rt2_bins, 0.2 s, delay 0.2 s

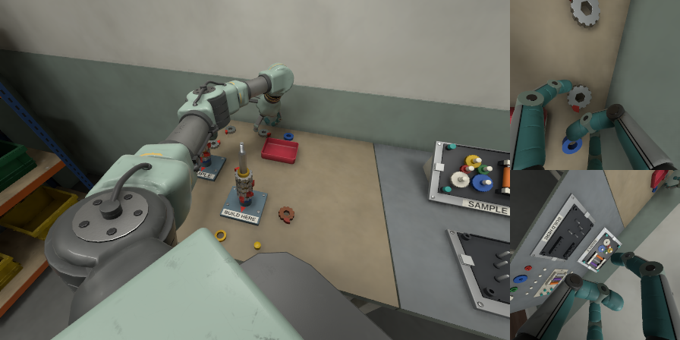R 482 -338 312, 51 50 -70, 50 50 71, 50, tips 0 28 102, 31 17 147, -31 18 147. L 615 574 55, 11 39 -91, 23 88 41, 65, tips 0 -28 102, 40 -24 147, -40 -23 147. Base. Head 46 47. Camera 81 58 548, 47 50 -73, 72 -69 0

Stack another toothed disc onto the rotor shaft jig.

0 128 128 128 128 128 128 164 128 128 128 128 128 128 128 128 128 128 128 120 128 128 128 138 128 128 128 128 128 128 128 128 128 128 128 128 128 128
